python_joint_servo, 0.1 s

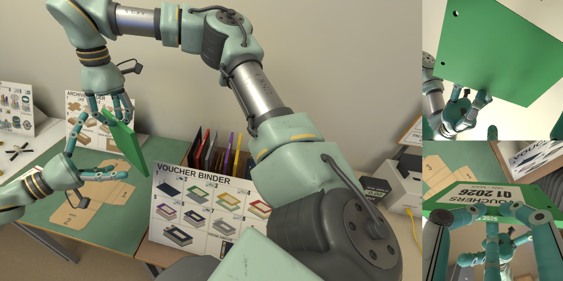R joints 114 34 -100 81 -112 119 40, 550 -220 435, 0 0 -100, -82 57 0, 18, tips 0 -18 146, 15 9 147, -14 7 146. L joints 75 16 -91 75 -12 41 38, 536 -169 363, -8 -100 0, 45 -4 -89, 142, tips 0 109 127, 95 -55 129, -95 -55 129. Torso joints 478. Base. Head -49 40. Camera 84 -64 723, 50 -57 -65, -75 -66 0
right.servo_j([1.997, 0.602, -1.744, 1.420, -1.948, 2.083, 0.703])
right.gripper.move(0.018)
right.move_thumb(0.000, -0.018, 0.146)
right.move_index(0.015, 0.009, 0.147)
right.move_middle(-0.014, 0.007, 0.146)
left.servo_j([1.312, 0.281, -1.581, 1.312, -0.206, 0.722, 0.670])
left.gripper.move(0.142)
left.move_thumb(0.000, 0.109, 0.127)
left.move_index(0.095, -0.055, 0.129)
left.move_middle(-0.095, -0.055, 0.129)
torso.move(0.478)
base.move(0.000, 0.000, 0.000)
head.move(-0.853, 0.704)

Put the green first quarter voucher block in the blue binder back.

right.servo_j([1.998, 0.602, -1.744, 1.420, -1.948, 2.084, 0.703])
right.gripper.move(0.003)
right.move_thumb(0.000, -0.016, 0.145)
right.move_index(0.011, 0.010, 0.145)
right.move_middle(-0.006, 0.003, 0.142)
left.servo_j([1.304, 0.188, -1.584, 1.257, -0.178, 0.679, 0.716])
